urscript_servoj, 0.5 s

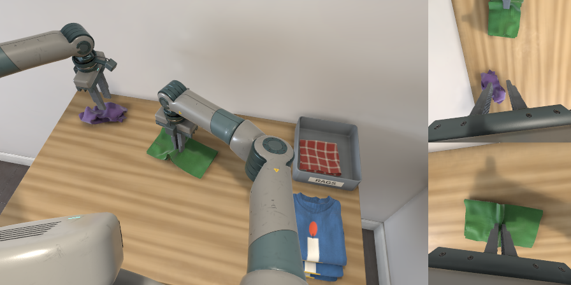R joints 75 -2 -86 65 -106 88 79, 646 111 35, 0 0 -100, -20 -98 0, 8. L joints 98 50 -105 87 93 -78 -49, 682 382 153, 7 0 -100, -99 -8 -7, 39. Torso joints 713. Base. Camera 55 -149 961, 57 13 -81, 26 -97 2
servoj([1.3016, -0.0426, -1.4948, 1.1370, -1.8571, 1.5318, 1.3715]) # right
rq_move(238) # right
servoj([1.7051, 0.8724, -1.8239, 1.5141, 1.6159, -1.3678, -0.8585]) # left
rq_move(177) # left
set_torso([0.713])
set_base([0.000, 0.000, 0.0000])

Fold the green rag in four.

servoj([1.3364, -0.0374, -1.4758, 1.1630, -1.8311, 1.5682, 1.3863]) # right
rq_move(246) # right
servoj([1.7046, 0.8717, -1.8240, 1.5128, 1.6162, -1.3677, -0.8591]) # left
set_base([0.000, 0.000, -0.0004])
